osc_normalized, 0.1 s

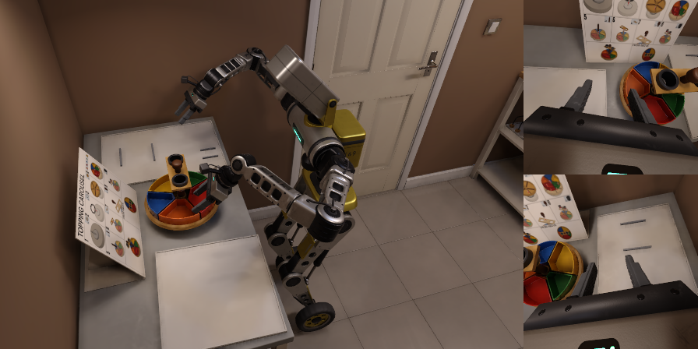R 511 -285 237, 71 9 -70, 13 -99 0, 51. L 514 214 256, 68 -15 -72, -22 -98 0, 65. Base. Camera 579 1116 1188, -21 -71 -68, -97 26 3

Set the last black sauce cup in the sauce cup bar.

[0.000, 0.000, 0.000, 0.000, 0.000, 0.000, 0.07, -0.028, 0.109, -0.028, -0.004, -0.017, 0.071, -0.18, 0.000, 0.000, 0.000]
